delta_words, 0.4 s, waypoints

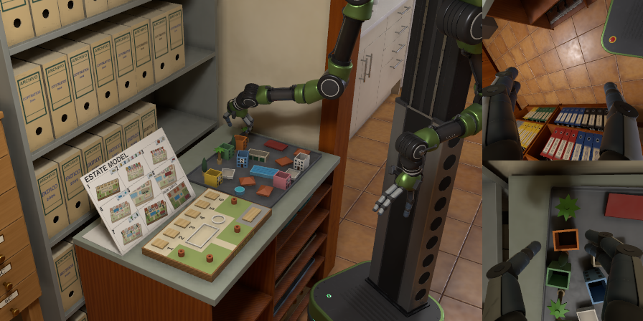R -5 1199 2261, 7 92 39, 93 9 -37, 67, tips 0 -43 146, 12 42 147, -12 42 147. L 496 1129 1544, -37 90 -23, 78 43 46, 126, tips 0 75 145, 12 -74 147, -12 -74 147. Base. Camera 2095, 0 52 85, 100 0 0

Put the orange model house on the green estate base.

R right 1 down 66 away 3 tipnear 2 tipright 5t500500500i500500500m500500500 L right 0 tipaway 0 B500500500
